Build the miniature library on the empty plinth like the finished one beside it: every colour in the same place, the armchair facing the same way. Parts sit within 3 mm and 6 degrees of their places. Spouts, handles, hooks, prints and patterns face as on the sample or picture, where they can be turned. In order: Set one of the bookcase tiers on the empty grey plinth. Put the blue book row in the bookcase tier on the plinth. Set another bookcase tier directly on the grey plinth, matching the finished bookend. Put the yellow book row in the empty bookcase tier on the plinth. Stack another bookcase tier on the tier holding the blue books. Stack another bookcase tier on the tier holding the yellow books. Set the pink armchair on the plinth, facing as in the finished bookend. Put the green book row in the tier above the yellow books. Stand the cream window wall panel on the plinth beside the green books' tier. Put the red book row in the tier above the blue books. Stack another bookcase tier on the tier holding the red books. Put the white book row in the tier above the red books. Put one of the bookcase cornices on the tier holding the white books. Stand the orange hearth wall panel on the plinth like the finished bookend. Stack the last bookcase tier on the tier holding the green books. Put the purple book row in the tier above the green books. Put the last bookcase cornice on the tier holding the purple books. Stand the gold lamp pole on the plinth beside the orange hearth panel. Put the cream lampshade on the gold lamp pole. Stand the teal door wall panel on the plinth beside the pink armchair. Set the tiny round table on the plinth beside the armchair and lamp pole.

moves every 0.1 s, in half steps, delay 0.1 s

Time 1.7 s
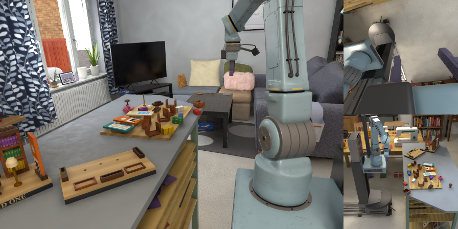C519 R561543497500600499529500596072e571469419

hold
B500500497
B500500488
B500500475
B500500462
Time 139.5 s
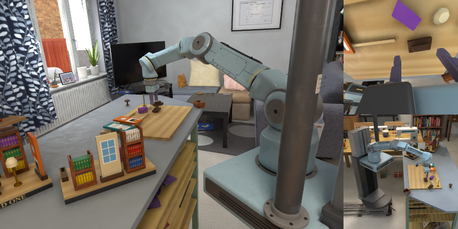C519 R472585540501600499522501598069e531518487

R499516504
R500506500
hold
hold
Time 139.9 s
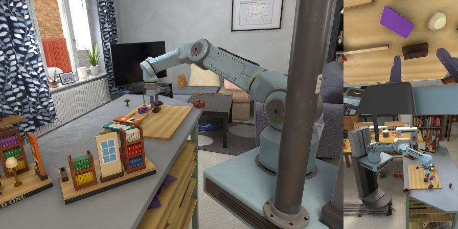C519 R472588541501600499522501598069e531520487

hold
hold
R499508502501500498500
R499518504
R499526502501502498500
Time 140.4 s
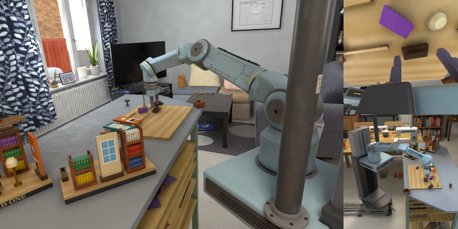C519 R472589541501600499522500598069e530520487

R502526501
R500522500
R499518502500500500485
R501508503
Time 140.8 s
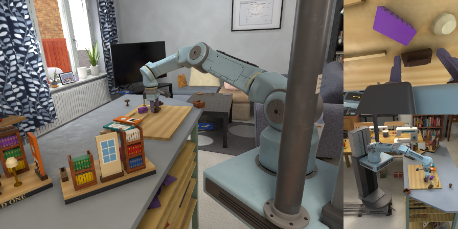C519 R472594541502600500523500597067e529524488

R503502505
hold
hold
R500500500500500500496
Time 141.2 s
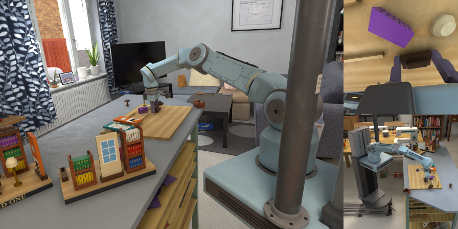C519 R473595542502600500523500597057e529524488

R500500500
R500496500
R499480497
R498462493e509480499
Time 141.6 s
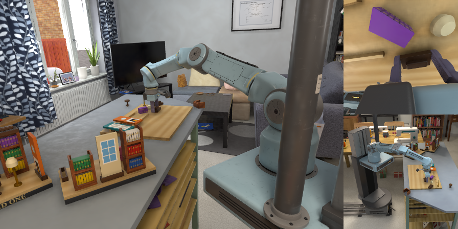C519 R473593542502600500523500597057e529523487

R498448472500504500500e517452493
R497444449500510500500
R495442425500514500500
R493444410500518500500
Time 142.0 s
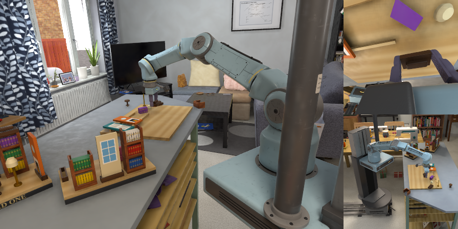C519 R472583534502600500528499596057e532514486

R493450403500518500500
R492456399500518500500
R491460396500518500500
R491462396500518500500e511440457
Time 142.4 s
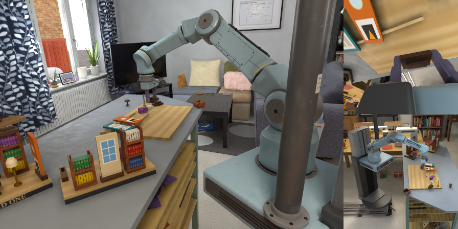C519 R470571509501600501543499590057e537491474

R490464398500516500500e510448457
R491466396498516499500e505448451
R490468392498518499500
R492470394500518500500
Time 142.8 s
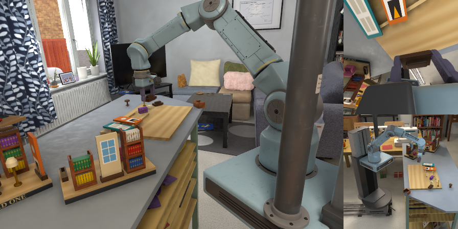C519 R468565490502600500553499585057e538483467

R492472394500516500500
R492474394499516502500
R492476393500518500500
R492476394500518500500
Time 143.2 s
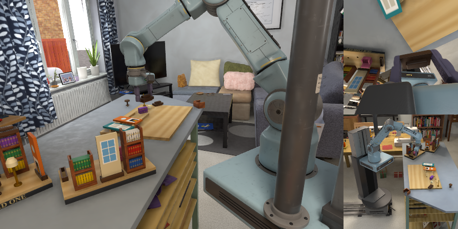C519 R466558464501600501565499576057e538471451

R490476392500516500500
R493478391500516500500e496478453
R493482391500518500500
R492484393500518500500
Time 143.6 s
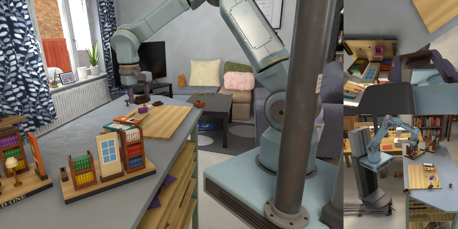C519 R465554440501600501575498567057e537466440

R492486393500516500500
R493490391500516500500
R493496391500516500500
R491502396500516500500
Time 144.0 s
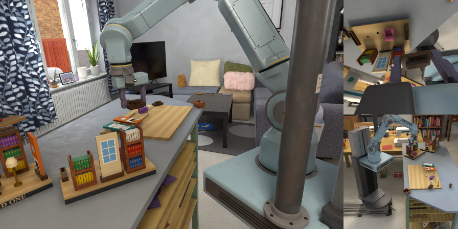C519 R463552417501600502582498557057e534463429

R492512413497514501500
R495522436497510501500
R499528464
R499528485
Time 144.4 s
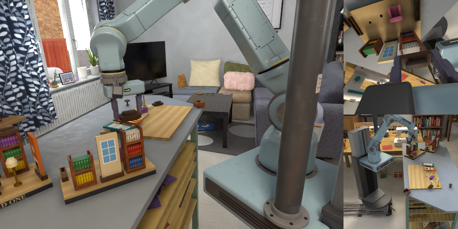C519 R462556402501600501586499550057e529465423

R501518498
R499506502
hold
hold
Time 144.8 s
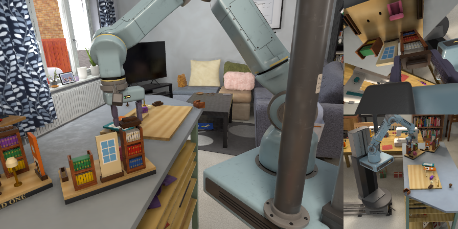C519 R462558402501600501586499551057e528465424

R501502503503502499500
R501506503
R500510500
R500512500
R501512498
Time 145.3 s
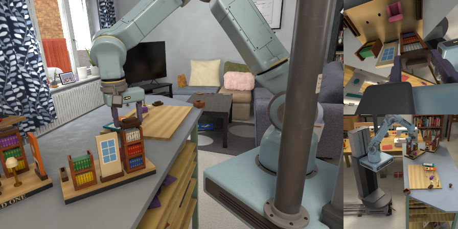C519 R462559402501600502587498550057e527466423

R501512498e493508508
hold
hold
hold
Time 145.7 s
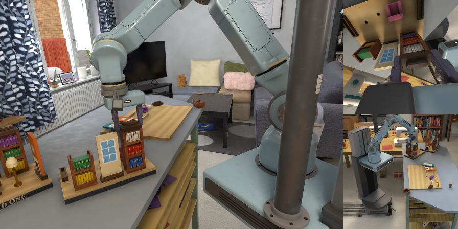C519 R462561402501600502587498550057e526467425

R499502502500500500510
R499502502500500500507
hold
hold
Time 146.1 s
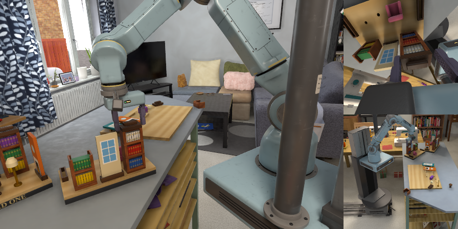C519 R462561402501600502587498550064e526467425

hold
R500500500
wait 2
R498500499
R496496499
R499480497
R500464500
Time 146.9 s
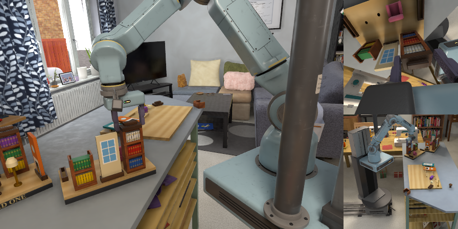C519 R461561402501600502587498550064e526467425

R498456508500506500500
R494460519500512500505
R492470533500520500500
R489482547499530502500
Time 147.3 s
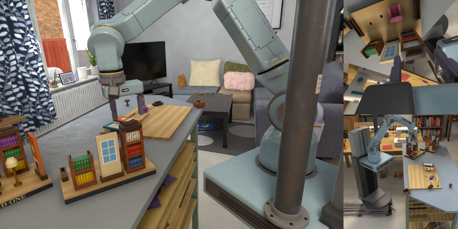C519 R461553404501600502589498546064e529465424

R486492556501536503500
R487498561501538503500
R487504561499538502500
R484506562499538502500
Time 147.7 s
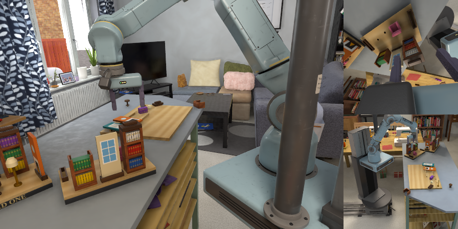C519 R458550417500600502598499519069e531465427

R484508562501538503500
R486508563501538503500
R486508563499538502500
R484510562499538502500
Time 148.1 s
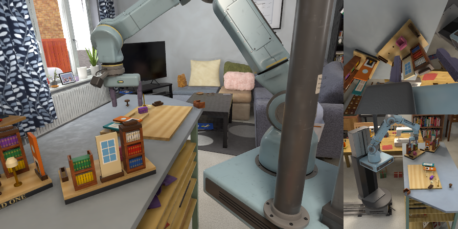C519 R455552428499600502600501493069e529466429

R485512560499536502500e490514526
R486512563501538504500e490516526
R488514565501538503500
R487514561499536502500
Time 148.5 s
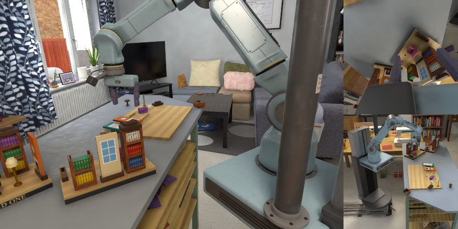C519 R452554442498600502594503465069e527469434

R484514562499538502500
R486514563499538502500
R486516563499538504500
R488516563499536504500
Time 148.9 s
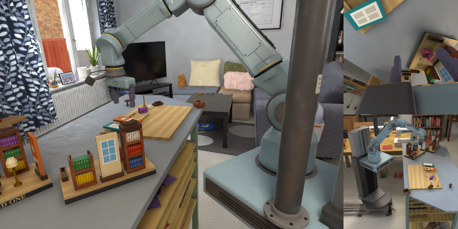C519 R449558457498600503578504437069e522475440

R488516563499536502500
R487518561499536502500
R486520563499538502500
R486518563499538502500
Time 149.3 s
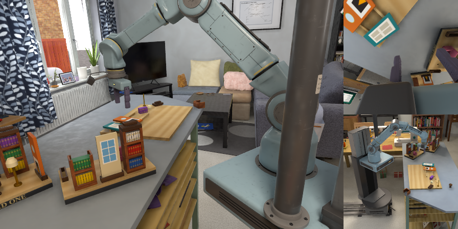C519 R446561469497600503560504420069e519479443

R487518561499536504500
R488520563499538504500
R488522563499538502500e484538531
R489522562499536502500
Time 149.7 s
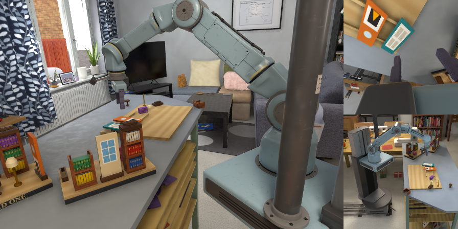C519 R444565483496600503535504406069e515487449

R489524562499536504500
R489524560499538504500
R489526562499538502500
R489526560499536502500
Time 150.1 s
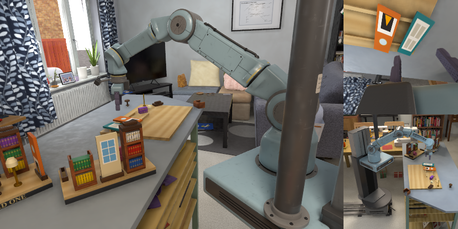C519 R441570497495600503506504400069e511496455

R489528560497536503500
R492530558497538503500
R492534558499538504500
R490534551499536502500
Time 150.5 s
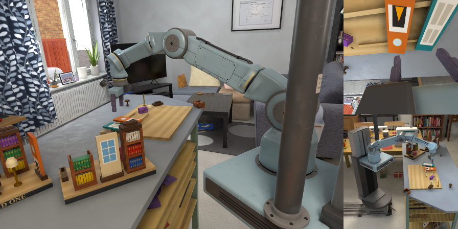C519 R439577512494600503474501403069e506513463

R492538546497532501500
R494544540497528501500
R497540524499518502500
R497532510
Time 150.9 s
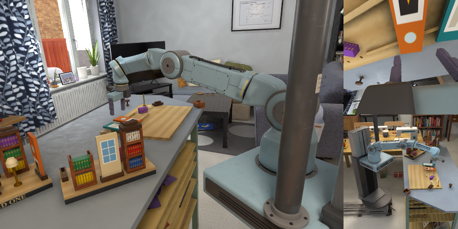C519 R437586521494600503453499412069e503530467

R499518504
hold
hold
hold
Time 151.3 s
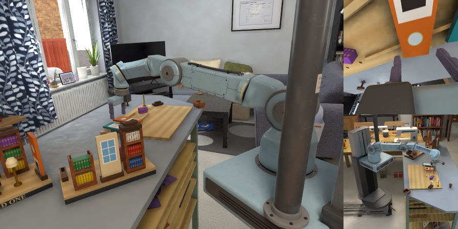C519 R437589521493600503452500412069e503532467

R498506499501502503500
R497512497
R497514497
R498514499500500500482
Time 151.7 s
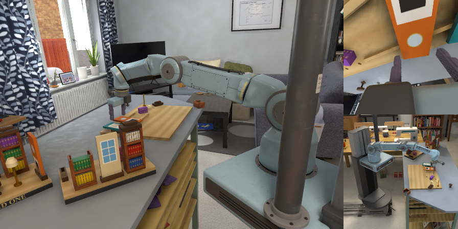C519 R437591521492600504451500413069e503531467

R499508497
R497502495
hold
hold
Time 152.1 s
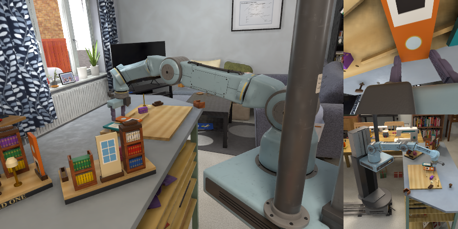C519 R436592520492600504451500413055e503531467

hold
R500500500500500500495
hold
hold
R501480498502500501500
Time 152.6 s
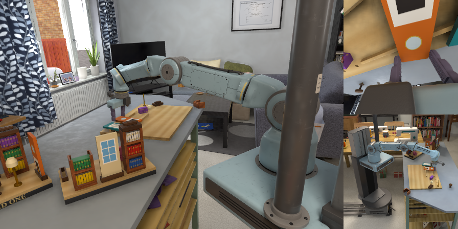C519 R436592520492600504451500413055e503531467

R499462496504498501500
R497454484507494504500
R492460472513490506500
R490460459517486507500
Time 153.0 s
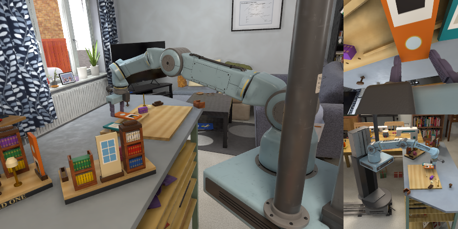C519 R435584517489599509455504411055e504518463

R490460444520484510500e520398456
R490460434524482512500e523398448
R486458420525478512500e517406434
R480460410525476512500e508416415
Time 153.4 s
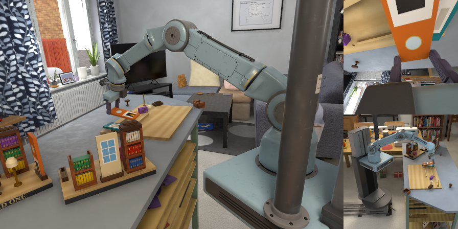C519 R433575503478595524467516407055e508497451

R482462404520474515500e504426403
R480462397518472516500e505434399
R483464396514472517500e511444411
R481468395508472519500e521450429
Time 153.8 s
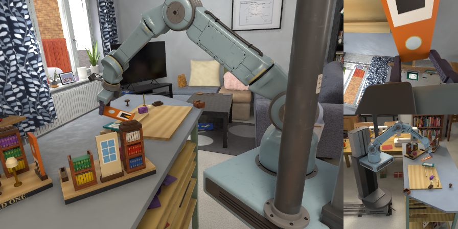C519 R429567481462587530484526405055e510482431

R482470398502472521500
R482474400497472524500
R482476406492472525500
R483480415490472524500
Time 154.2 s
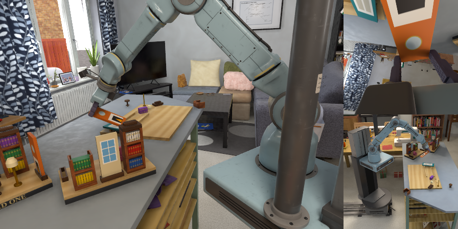C519 R425561460442579520499524403055e517474427

R486482420486472525500
R486482424483474526500
R487484429483476526500
R488486433483476526500
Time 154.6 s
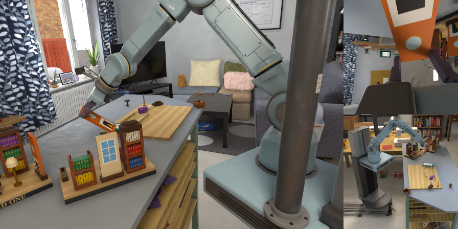C519 R422558445428569502512516402055e523473436

R487486435483478528500
R488486439482478530500
R490488440480478529500
R490488444480480529500e501570582
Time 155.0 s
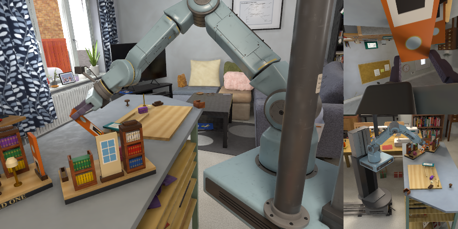C519 R419555429416549479528507404055e527484459

R490490446482482530500
R490492444482482530500
R493494449482482530500
R493494449481484532500
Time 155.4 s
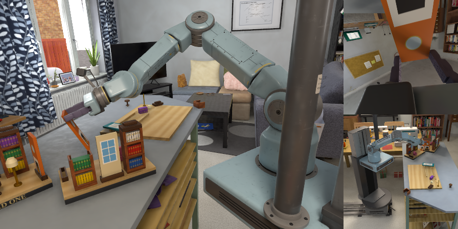C519 R417553417411526462539502408055e524502473

R493498449481486532500
R495502450482486530500
R496510455485488529500
R495518463486492525500e475612513
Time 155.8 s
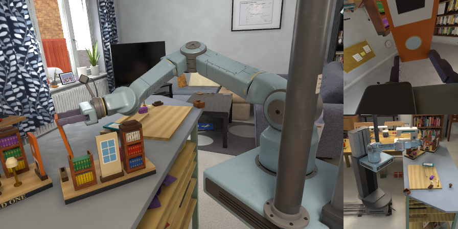C519 R416553406412500452548500412055e519527481

R498526474491494516500e482582505
R499528489
R501520498
hold
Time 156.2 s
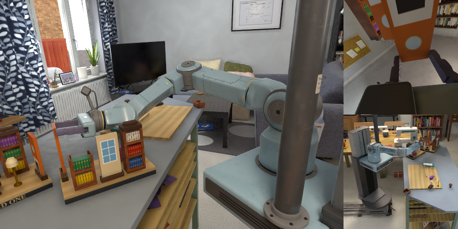C519 R416558403414492450550500414055e516539482

hold
hold
R498504499500498500500
R497510497
R498514499
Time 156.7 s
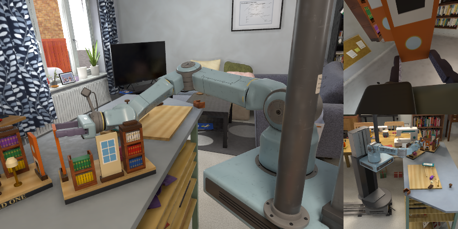C519 R415559402414492449551500414055e516541482

R500516500
R500518500
R500518500
R500510500
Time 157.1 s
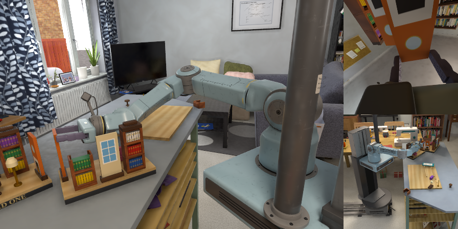C519 R415562402414492449551500414055e515544482

hold
hold
R498504499500500500512
hold
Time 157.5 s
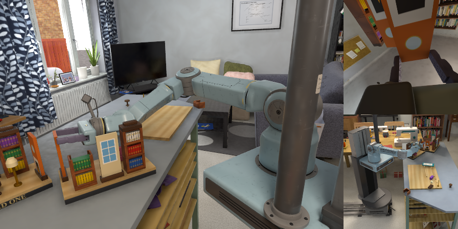C519 R415563402414492449551500414056e515545482

hold
hold
hold
hold
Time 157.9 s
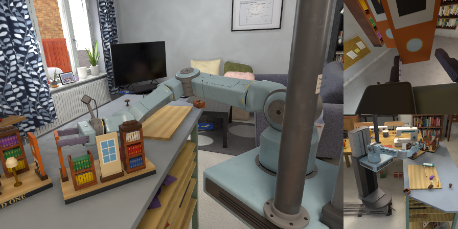C519 R415563402414492449551500414067e515545482

hold
hold
R499498504
R499496508
